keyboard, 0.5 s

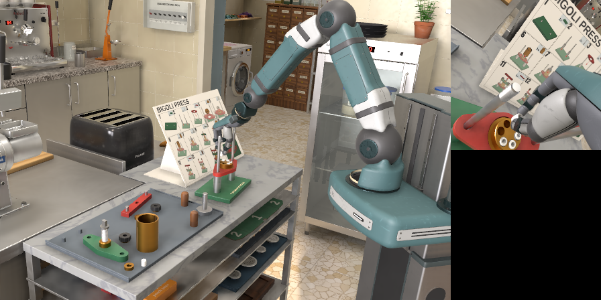R 18 524 1498, 0 100 0, -72 0 70, 0, tips 15 36 124, 16 57 125, 6 44 64. Base. Camera 670, 2 33 94, 100 -6 0

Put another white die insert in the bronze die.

> f13 s1
